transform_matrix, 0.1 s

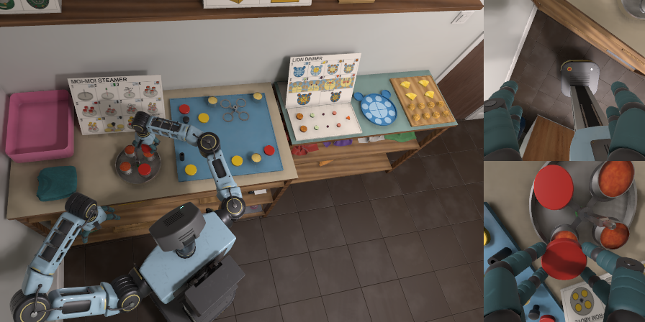R 595 -182 135, -1 0 -100, 83 56 -1, 41, tips 19 -29 130, 19 28 131, -19 28 131, -19 -29 131. L 328 179 348, 0 0 -100, 0 -100 0, 112, tips 19 66 131, 19 -66 131, -19 -66 131, -19 66 131. Base. Camera -140 132 1607, 24 -38 -89, -65 -74 14
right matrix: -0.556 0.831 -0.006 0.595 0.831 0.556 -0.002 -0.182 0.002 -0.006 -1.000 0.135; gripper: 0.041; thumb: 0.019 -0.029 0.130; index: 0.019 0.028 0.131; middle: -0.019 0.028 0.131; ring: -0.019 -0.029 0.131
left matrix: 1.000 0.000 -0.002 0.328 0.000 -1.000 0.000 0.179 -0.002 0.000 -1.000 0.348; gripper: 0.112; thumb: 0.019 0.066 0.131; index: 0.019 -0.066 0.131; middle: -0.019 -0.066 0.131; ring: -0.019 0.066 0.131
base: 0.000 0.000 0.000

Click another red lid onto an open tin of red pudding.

right matrix: -0.556 0.831 -0.003 0.594 0.831 0.556 0.000 -0.182 0.002 -0.003 -1.000 0.100; gripper: 0.026; thumb: 0.018 -0.015 0.127; index: 0.020 0.005 0.124; middle: -0.018 0.005 0.124; ring: -0.018 -0.006 0.125
